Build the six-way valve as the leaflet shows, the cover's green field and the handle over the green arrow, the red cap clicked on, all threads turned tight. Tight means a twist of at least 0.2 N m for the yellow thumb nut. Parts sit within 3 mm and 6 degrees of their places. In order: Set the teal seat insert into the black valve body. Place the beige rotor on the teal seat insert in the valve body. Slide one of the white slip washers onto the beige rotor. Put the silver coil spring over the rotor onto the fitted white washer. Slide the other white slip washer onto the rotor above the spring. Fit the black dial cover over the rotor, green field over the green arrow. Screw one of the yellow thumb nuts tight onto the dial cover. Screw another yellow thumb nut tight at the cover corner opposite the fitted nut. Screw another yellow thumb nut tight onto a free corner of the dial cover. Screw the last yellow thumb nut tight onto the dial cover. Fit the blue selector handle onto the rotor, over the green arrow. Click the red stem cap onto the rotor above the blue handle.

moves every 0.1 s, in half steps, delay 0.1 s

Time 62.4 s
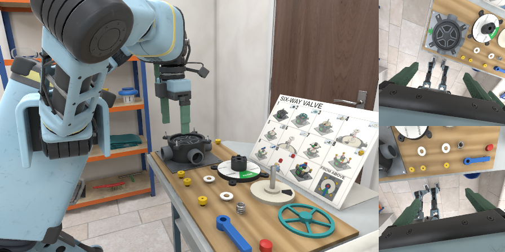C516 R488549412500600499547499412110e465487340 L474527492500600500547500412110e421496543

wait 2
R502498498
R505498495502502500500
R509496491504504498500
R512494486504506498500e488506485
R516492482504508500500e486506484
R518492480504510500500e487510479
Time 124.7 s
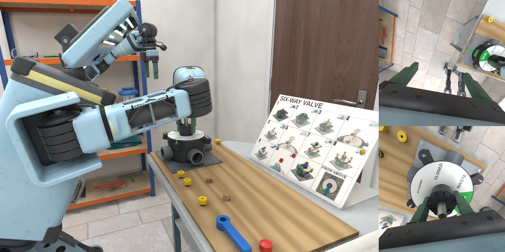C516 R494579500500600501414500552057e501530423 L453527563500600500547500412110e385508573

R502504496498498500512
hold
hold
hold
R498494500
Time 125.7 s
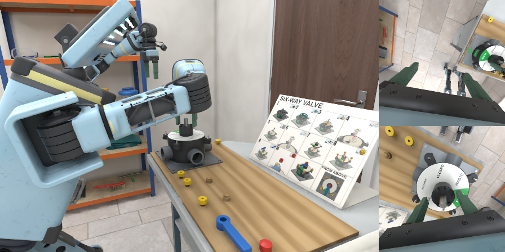C516 R494567499500600500414500551069e500522422 L453527563500600500547500412110e385508573

R490476415e527488422
R488514405e532510412
R489542407e529522410
R489560413e524532418
R490568419e519536423
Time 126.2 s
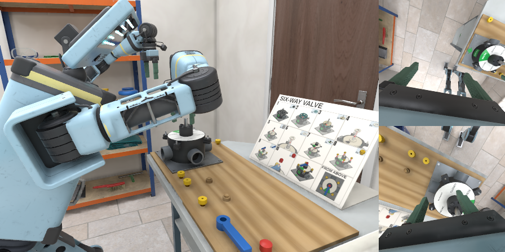C516 R492566478501600500414501551069e506523403 L453527562500600500547500412110e385508573

R491576427e516540430
R492580434e510544434
R493588442e507548443
R494588452e504544451
R496578466
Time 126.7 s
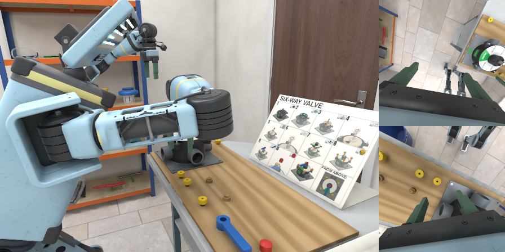C516 R489589458501600500414500551069e510536382 L453527563500600500547500412110e385508573

R498560480
R499534492
hold
hold
hold
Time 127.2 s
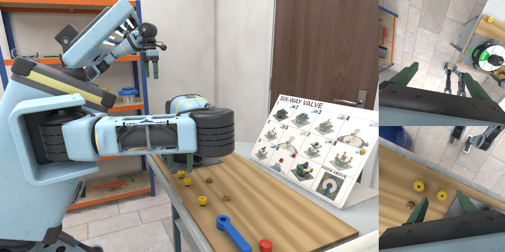C516 R488600454500600500414500551069e510541380 L453527563500600500547500412110e385508573

R500510502500500500473
R502520504
R502526504
R502522502
R500512500
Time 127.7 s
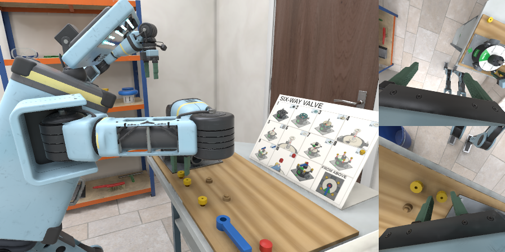C516 R489604454500600500414500551042e510543380 L453527563500600500547500412110e385508573

R500504500
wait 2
R500500500500500500460
R500500500500500500460
R500500500500500500460
hold
